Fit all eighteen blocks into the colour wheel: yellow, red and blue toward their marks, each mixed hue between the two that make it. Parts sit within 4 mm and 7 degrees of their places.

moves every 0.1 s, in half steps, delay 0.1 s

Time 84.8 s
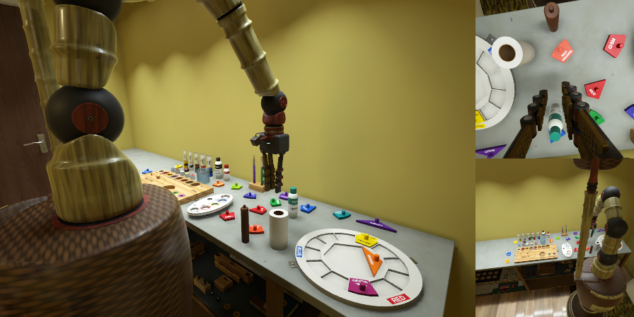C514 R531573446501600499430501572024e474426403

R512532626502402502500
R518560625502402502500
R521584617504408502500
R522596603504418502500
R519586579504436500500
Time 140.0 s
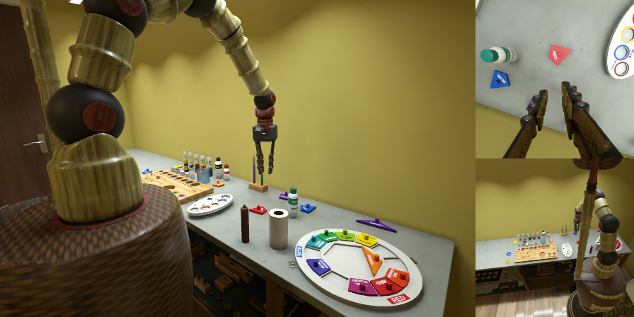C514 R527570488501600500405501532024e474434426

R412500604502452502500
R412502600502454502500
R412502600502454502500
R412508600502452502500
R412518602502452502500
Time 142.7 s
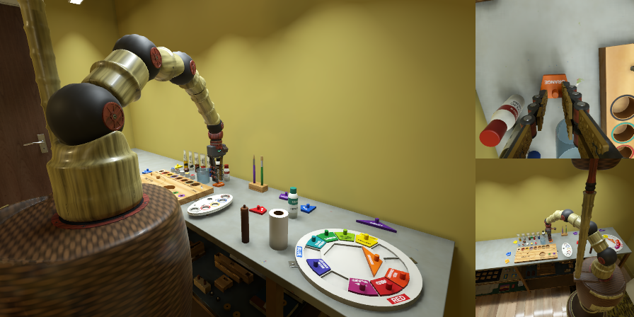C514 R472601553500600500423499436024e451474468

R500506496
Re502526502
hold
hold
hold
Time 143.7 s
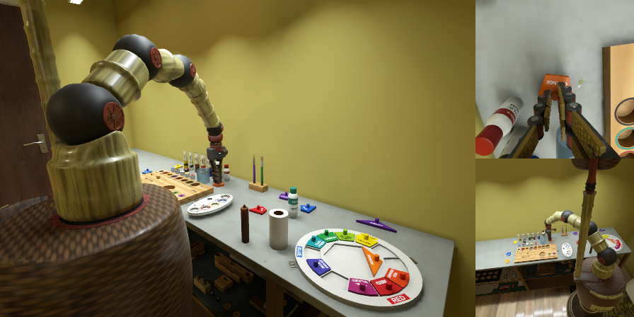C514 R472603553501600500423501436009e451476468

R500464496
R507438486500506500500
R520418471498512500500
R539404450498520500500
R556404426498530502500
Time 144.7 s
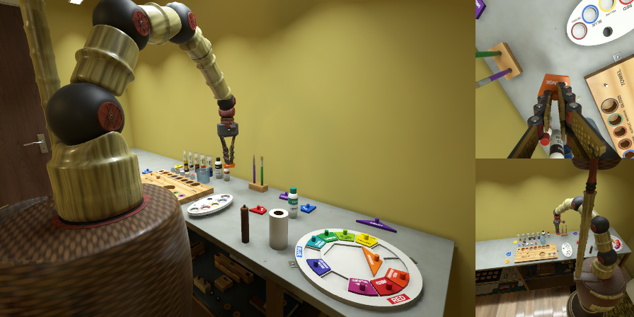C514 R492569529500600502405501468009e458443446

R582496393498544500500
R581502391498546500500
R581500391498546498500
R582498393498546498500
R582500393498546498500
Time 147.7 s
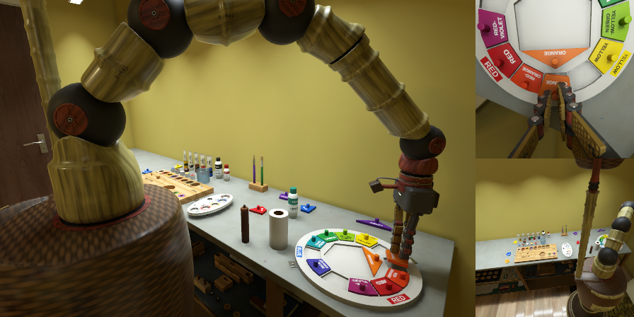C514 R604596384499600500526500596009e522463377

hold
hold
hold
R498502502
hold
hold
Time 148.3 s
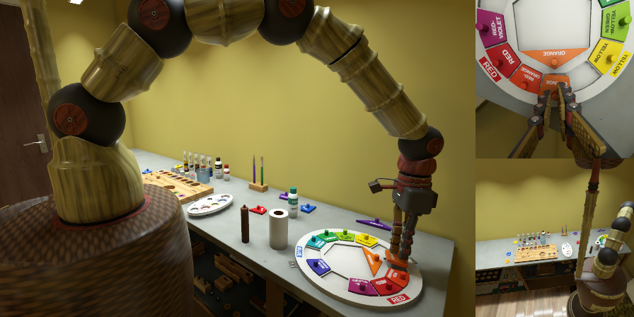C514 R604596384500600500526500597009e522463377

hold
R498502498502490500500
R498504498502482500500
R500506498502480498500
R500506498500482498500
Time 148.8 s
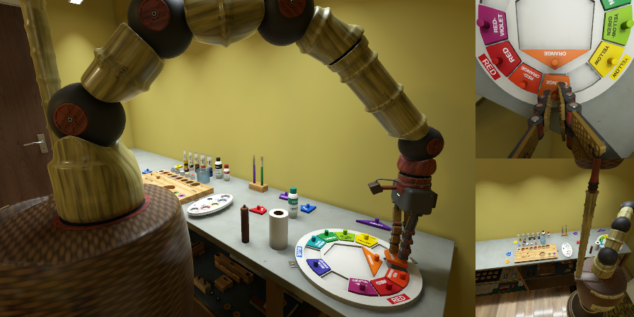C514 R604596384500600500522500598009e522463377

R498508498500488500500
R498510498
R498514498
R498516498
R498516500
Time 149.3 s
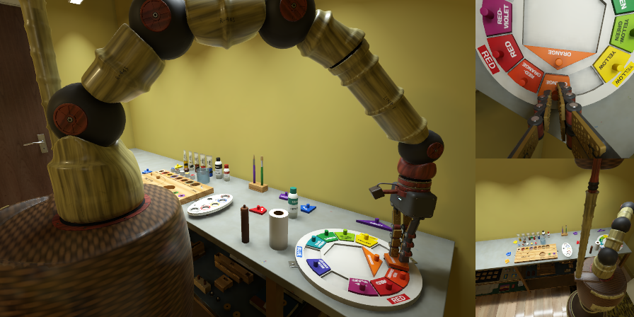C514 R604599384500600500511500599009e523464377

R498512500
hold
hold
R498502498
hold
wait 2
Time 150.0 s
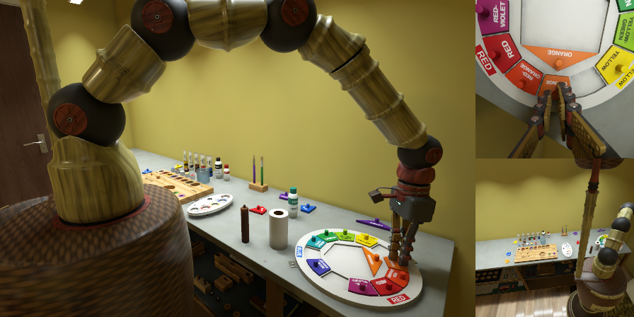C514 R604601384500600500511500599009e523466377

R498502500500500500510
R498502500500500500506
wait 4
R498500498
hold
R498490500500500500504
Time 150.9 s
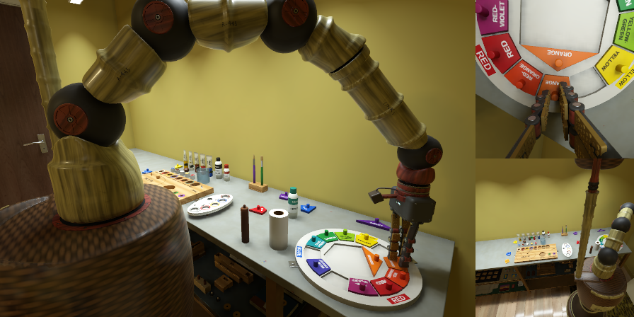C514 R604601384500600500511500599015e523466377

R498474502
R493454514500494498500
R482438533500488500500
R470444562500478500500
R461466589500468500500
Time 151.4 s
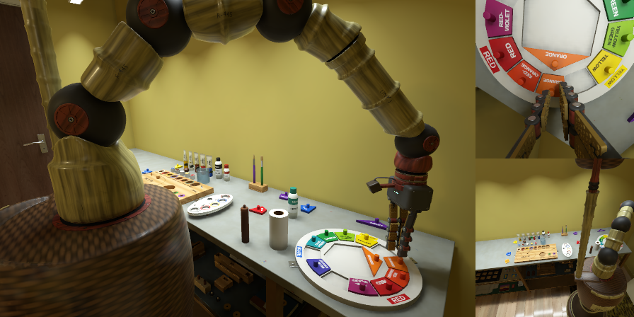C514 R603593387501600500507500600017e520460378

R453492609500460500500
R449500619500456500500
R448500623500456500500
R445498622502456500500
R445500620502456502500
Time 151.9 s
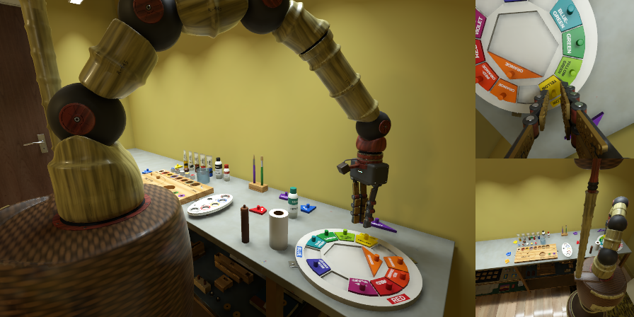C514 R592589415501600500473501596019e513453393

R447502619502456502500
R449500621502456500500
R447502621502456500500
R447500619502454500500
R447500619502454500500
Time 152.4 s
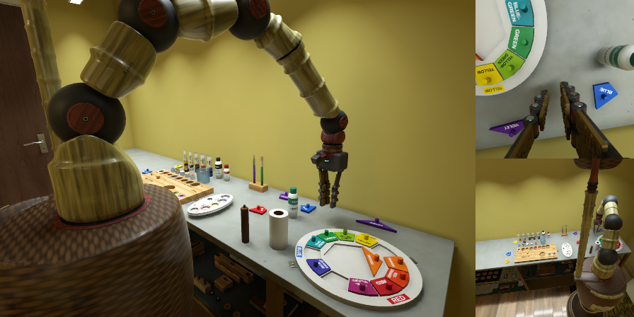C514 R578589447501600500438501579019e506453410

R449500619502456500500
R447502621502456500500
R449502621502456500500
R447502619502456500500
R451508613502458500500
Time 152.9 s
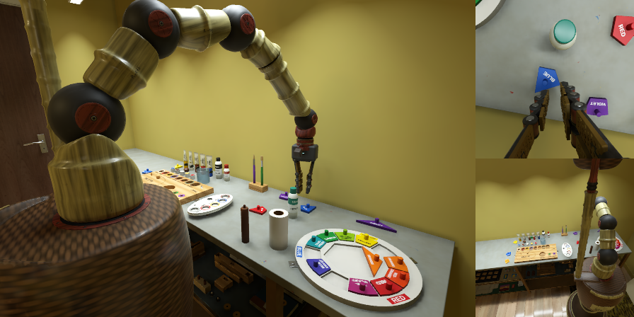C514 R565589479501600500412501548019e499456426

R456518601502462500500
R467532578502470500500
R477540552502480500500
R488534525502490500500
R494518506
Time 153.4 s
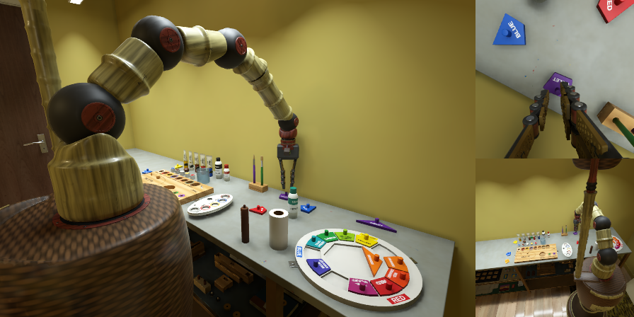C514 R555594504501600501402501520019e494466440

R500504498
hold
hold
hold
hold
R502498494
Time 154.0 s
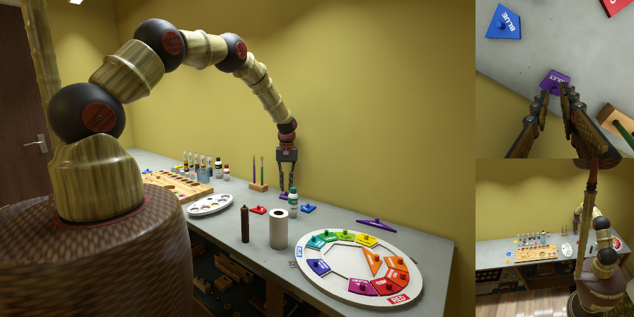C514 R555597505501600501402501518019e494468441

hold
hold
Re502524504
hold
R500502498
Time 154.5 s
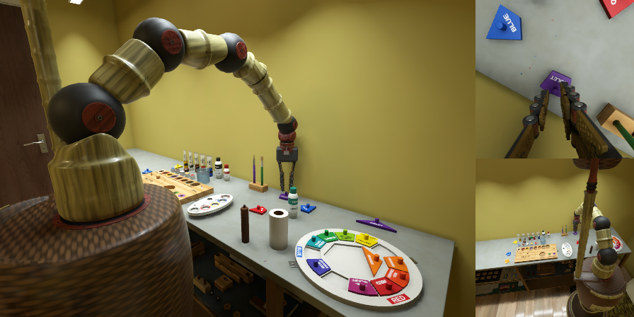C514 R555596504501600501402501518019e494468440

R500514498
R498528498500498500500
R498534498
R500528498500500500481
R500518496
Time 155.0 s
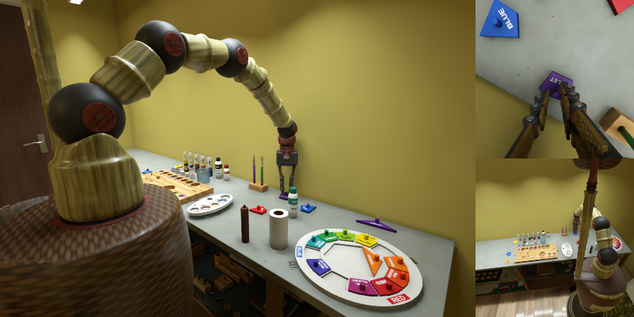C514 R555601505501600501402501518019e495471441

hold
hold
hold
hold
hold
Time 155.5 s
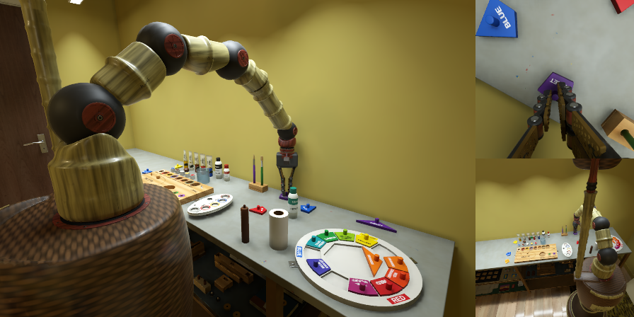C514 R555603505501600501402501518010e495473442

hold
R500496498
R500482498
R500462496
R499436490500506500500
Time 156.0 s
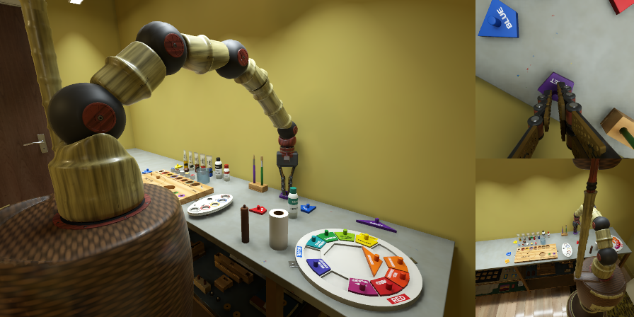C514 R555601505501600501402501518009e495472441

R499416478500514500500
R499404452500532500500
R501402422500552502500
R501404392500574502500
R504412374500588502500
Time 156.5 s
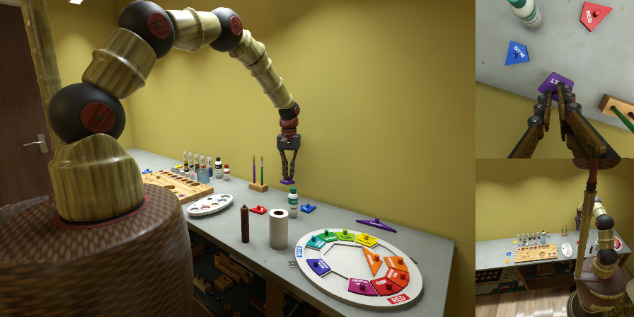C514 R555581496502600502408501539009e491454433

R502438364500594502500
R501462362498596504500
R501486362498596504500
R503496362498598504500
R501502360496598502500
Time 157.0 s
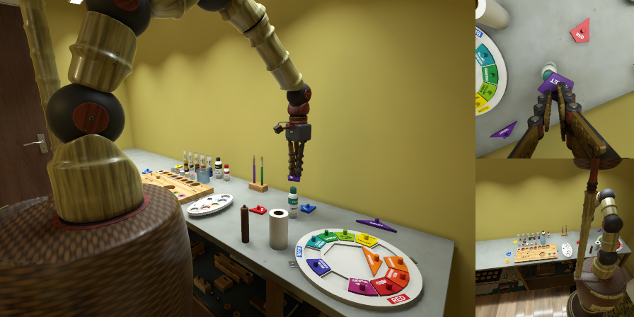C514 R555567459501600502472498596009e487435412

R501502360496596502500
R501502362496596502500
R501500362496596502500
R501502362496596502500
R501506362496596500500
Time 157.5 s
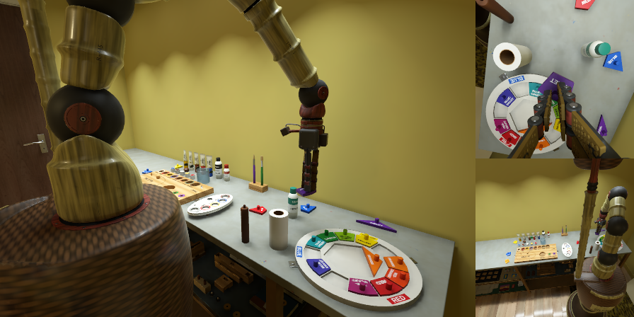C514 R556567428499600500547500588009e485428395

R501522362496596500500
R501540362496596500500
R501568362496596500500
R502588366496594498500
R501600382496582498500
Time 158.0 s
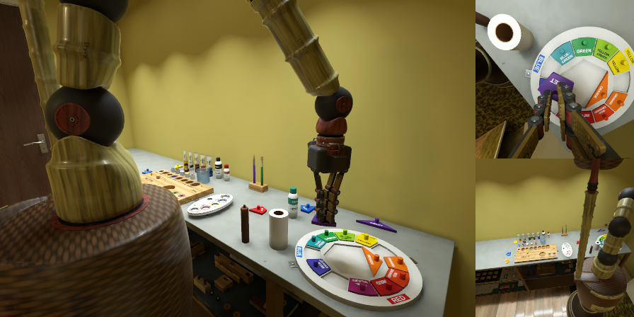C514 R556576390498600500599502514009e488428380

R500596404496566498500
R498580436498544498500
R500556462498526498500
R501530484
hold
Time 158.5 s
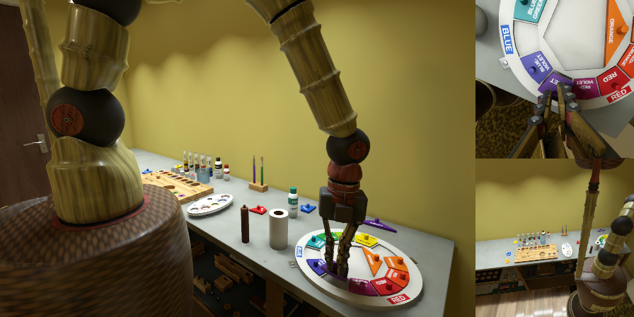C514 R556595372498600499595502470009e499440371

hold
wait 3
R498502498
hold
hold
hold
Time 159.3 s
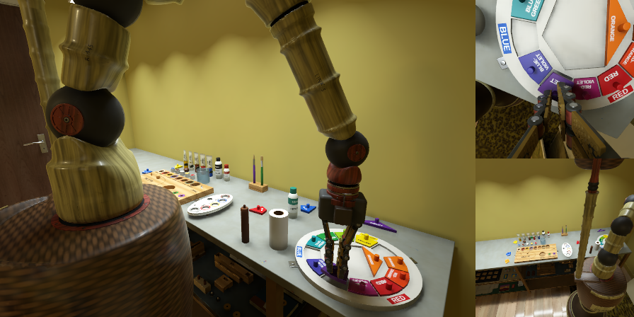C514 R556596372498600499595501470009e500441371

R500512498500498498500
R502522498502494498500
R500526498
R500522498
R500516498
R498512498
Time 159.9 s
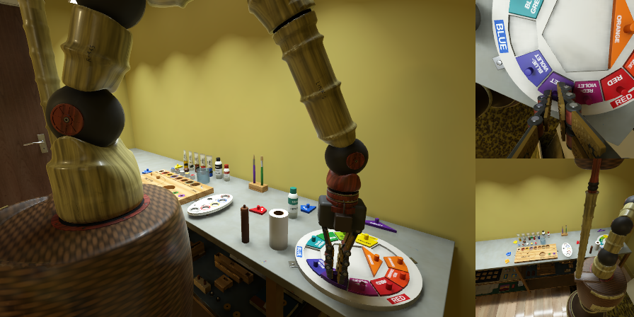C514 R556600372499600499596501473009e502443371

hold
R498504498
hold
hold
R498504498500500500510
R498504498500500500506
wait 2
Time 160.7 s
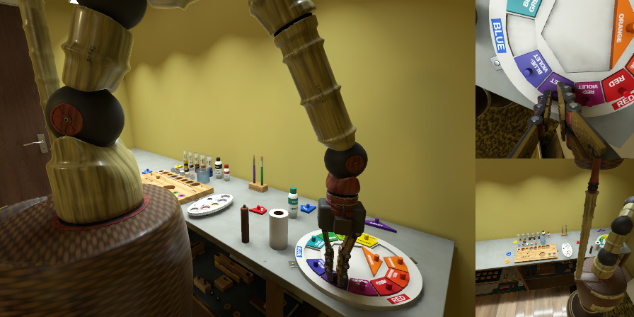C514 R556601372499600499596500473009e502444371

hold
hold
R500490500500498500504
R502476500500496500500
R510456507500486500500
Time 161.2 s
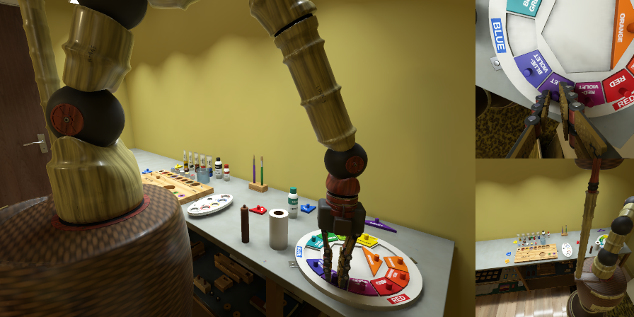C514 R556601372499600499596501473015e502444371

R519442519500472500500
R534446536500450500500
R547470551500430502500
R560492560502416502500
R564502566502410502500
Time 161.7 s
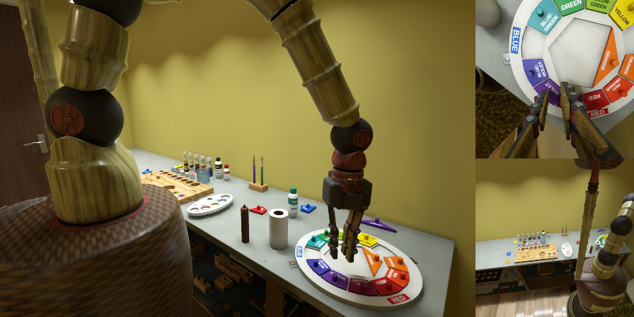C514 R563589379500600499600501506019e500439374

R566502566502406500500
R564502566504406498500
R562500566506406498500
R562502566504404496500
R564500566504404496500
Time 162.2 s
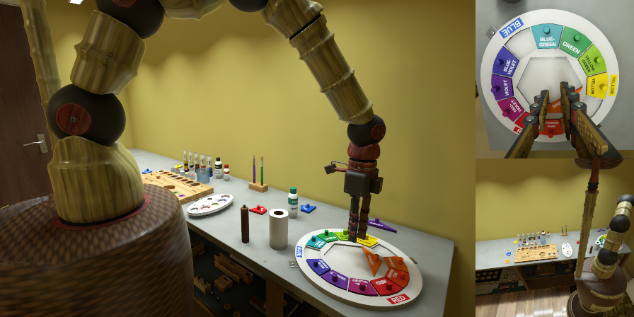C514 R580590397500600500563500578019e508446383

R564502566504406496500
R566502566504406496500
R564502566502406494500
R564502566502404494500
R564500568502404494500
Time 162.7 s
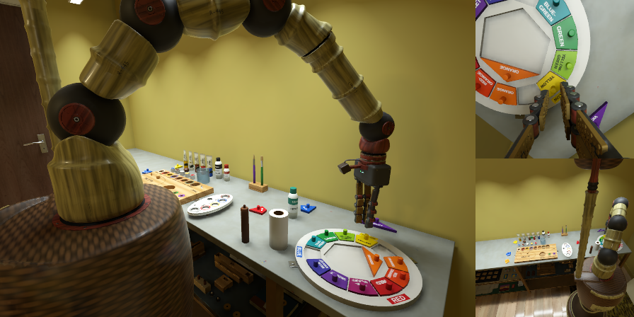C514 R597590414502600502484498599019e515456392

R564502566500406494500
R564502566500406494500
R560508562500410496500
R553516555500420496500
R541530542500438496500
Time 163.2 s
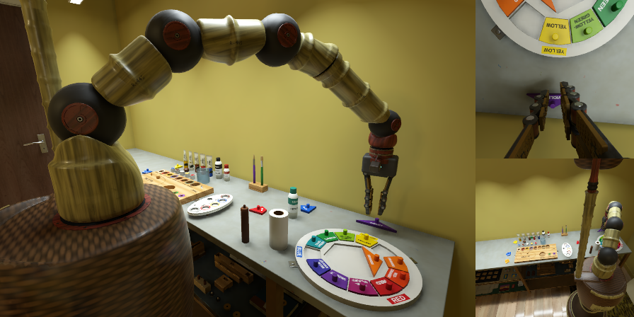C514 R614590432503600503416501554019e523471400

R528536526500458496500
R513532513500478498500
hold
R498504498502498498500
hold
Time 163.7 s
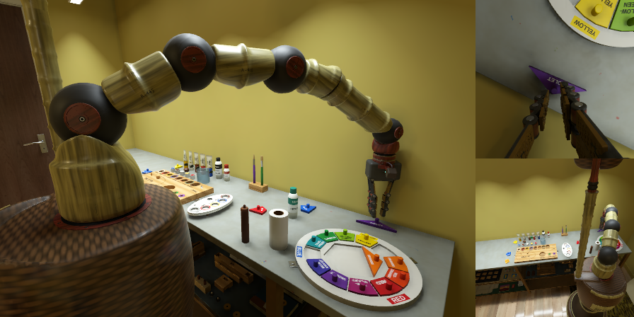C514 R620597439503600503403502523019e527485404

hold
R502514496500500500500
R504528496
R502534496
R500528498500500500481
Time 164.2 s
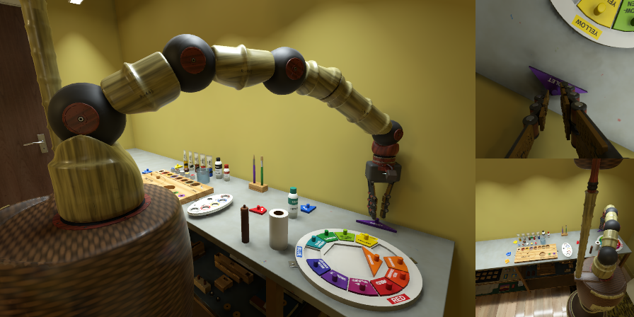C514 R621599439503600503403503522019e528487404

R498516498
R498506498
hold
hold
hold
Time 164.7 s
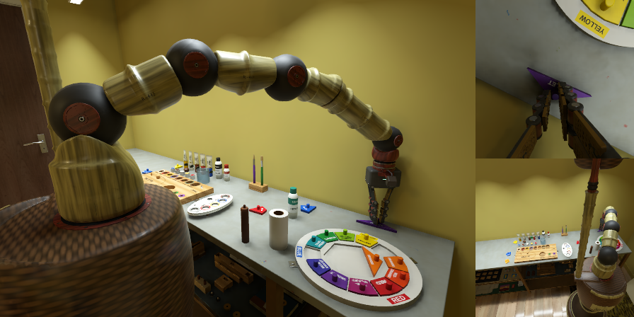C514 R621603439503600503403503522011e528490405

Re500524502
hold
R498498496
R496484494500502500500
R493466490500508500500
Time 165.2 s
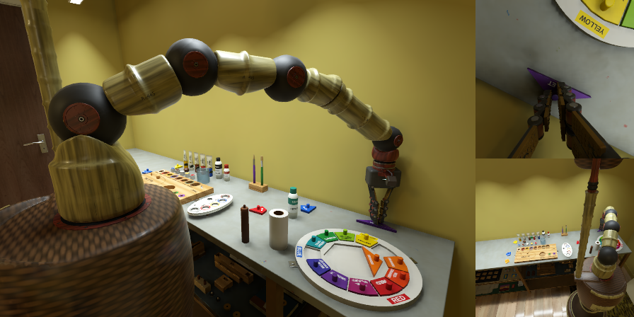C514 R621603439503600503403503522009e528490405

R485438483502526500500
R472426472502544502500
R459440456502566502500
R449468445502582504500
R444490439502592506500
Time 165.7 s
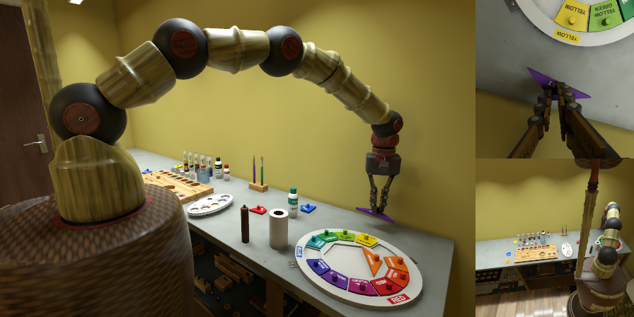C514 R616589434505600504413502550009e524473401

R446496439502594506500
R444500439500596506500
R442502437498596508500
R442500439498596508500
R442500439496596506500
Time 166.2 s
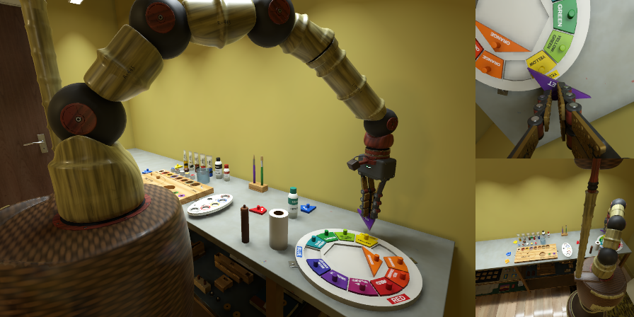C514 R602588419503600502479498598009e517459394

R444500439494596506500
R442502437494596506500
R444502439494596504500
R444502439494596502500
R444500439494596502500
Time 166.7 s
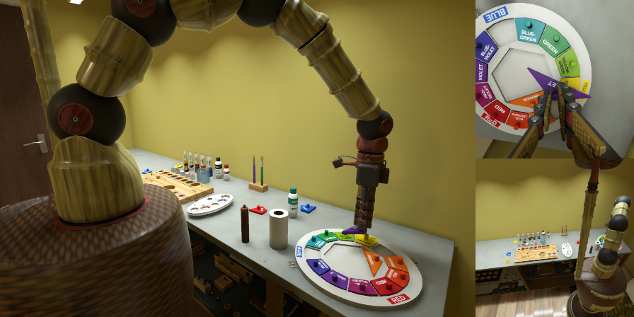C514 R587588404499600499560502580009e511450387

R442500439494596502500
R444500439494596500500
R444504441496594498500
R451518447496584498500
R457532457496570498500
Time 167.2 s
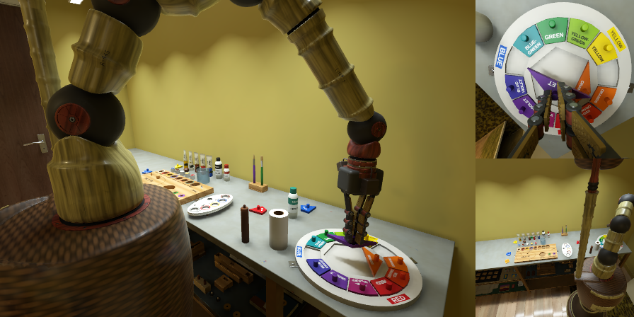C514 R573588389496600497600504508009e505443380

R472542470496548500500
R485542481498528498500
R493528490500512500500
Re494512498
hold
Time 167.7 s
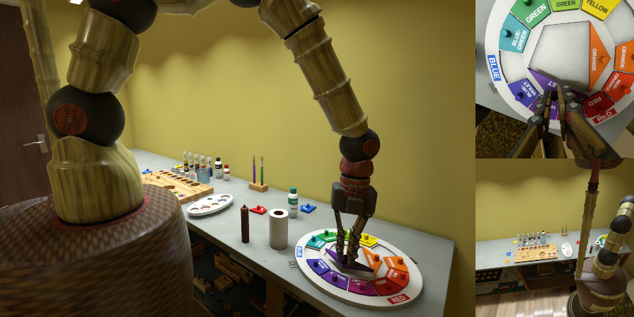C514 R567597382496600497595503469009e506446377

hold
R496508498500498498500
R496516498500496496500
R496520498
R498518498
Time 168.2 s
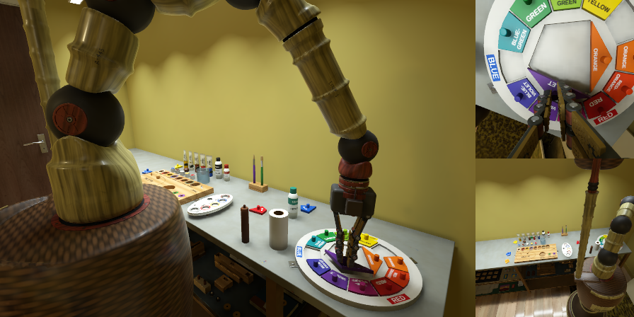C514 R566598382497600497595502470009e505447377

R498516498
R498514496
hold
hold
hold
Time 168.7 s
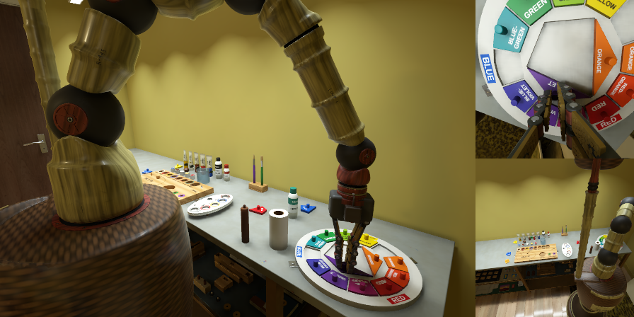C514 R566601382498600497596501471009e506449377

hold
hold
R498502498500500500510
R498502498500500500506
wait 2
R500500498
hold
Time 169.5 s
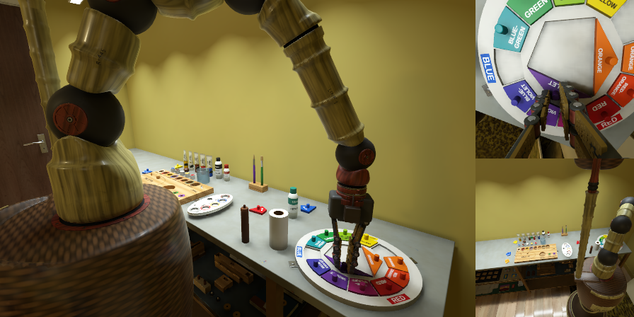C514 R566601382498600497596501471019e506449377

R500492500500500500508
R498476500
R493452512500496500500
R482428531502492500500
R470410558502488500500
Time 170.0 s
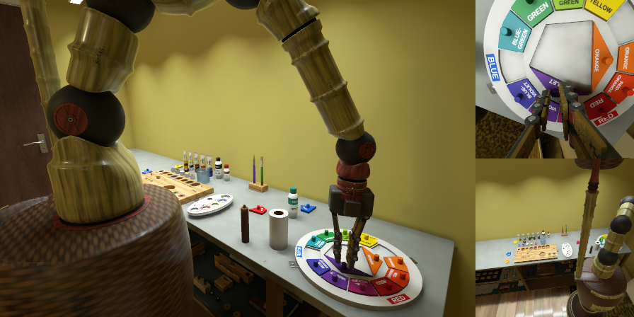C514 R566596383498600497596501472015e504445377

R455406583500482500500
R444416602500478502500
R441436614500474502500
R439462616502474502500
R437486616504472502500
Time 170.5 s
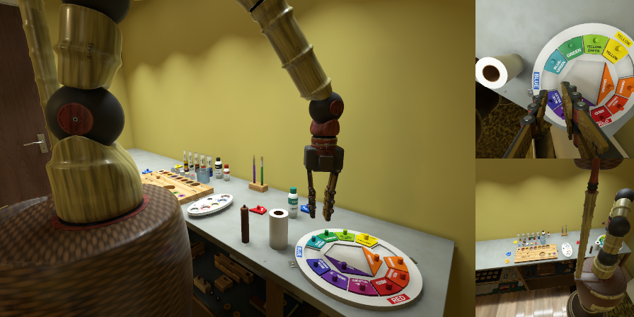C514 R555575405499600497599500488024e487430386

R437500614504472502500
R437504616504474502500
R437506616504474500500
R437510616506474500500
R437530616504474502500
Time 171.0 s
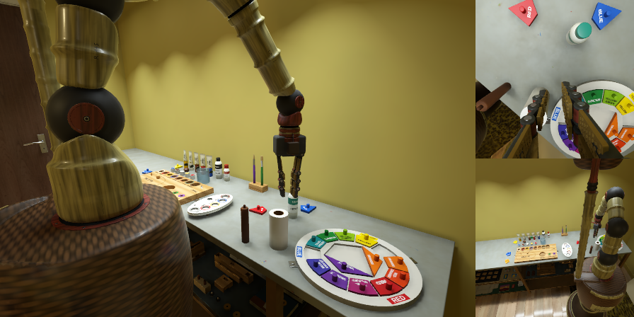C514 R539573435500600498599500511024e478427400

R437560618504474502500
R441586610502474502500
R446596598502476500500
R459586575504482500500
R469566550504488500500
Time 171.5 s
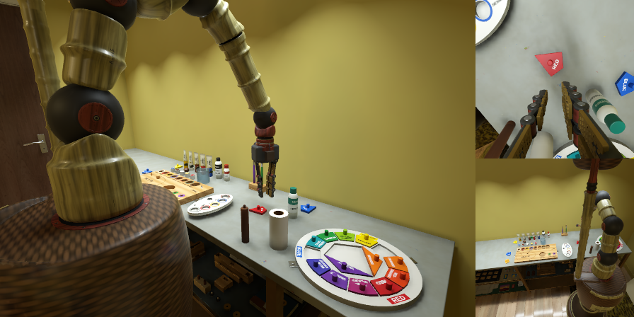C514 R526585462500600498595500531024e477438419

R484540525
R493520508
hold
hold
hold
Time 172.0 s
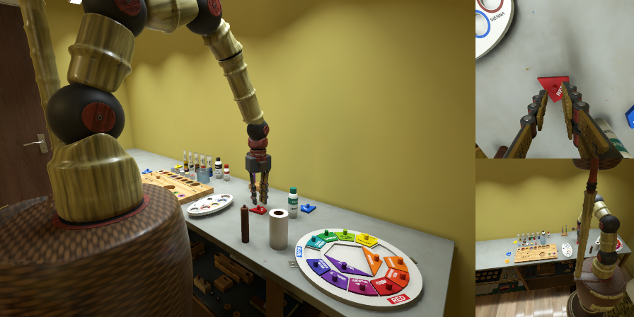C514 R520597472500600500592500538024e478444425

R498516500
R498530502502498502500
R498536502
R500530500500500500476
R498518496
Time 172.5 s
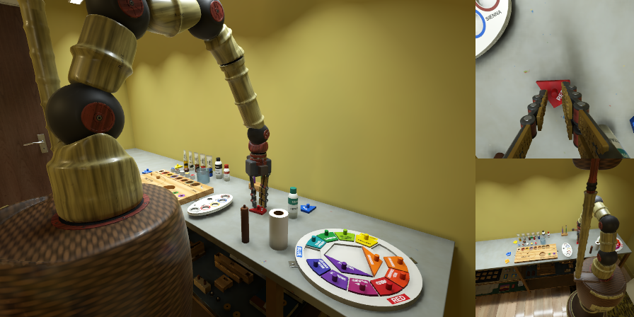C514 R520602472499600500592500539024e480448427

hold
hold
hold
hold
hold
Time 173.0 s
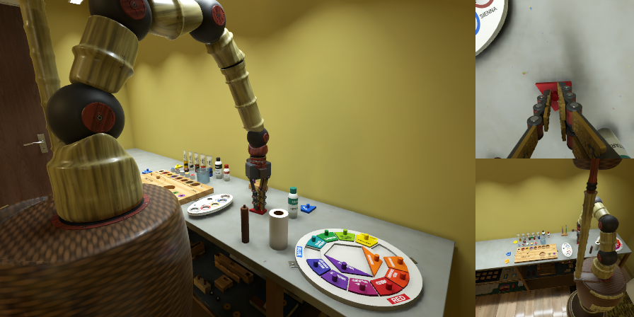C514 R520604472500600500592500539010e480449428

R500500498
R500498498
R500484498
R500464494502498500500
R505436480502490500500
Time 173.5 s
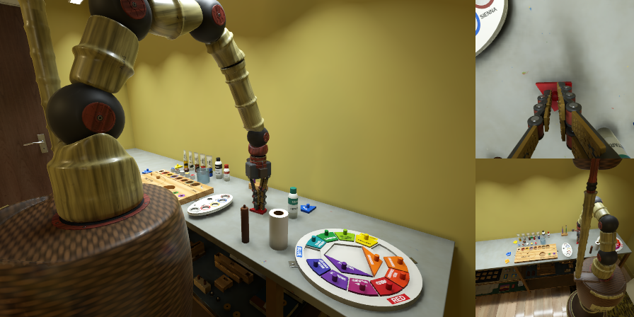C514 R520603472500600500592500539009e480448428

R510416459500480500500
R520406431498464500500e480438435
R528406406498450502500e481438425
R539412385498440502500e485442417
R549418379498434500500
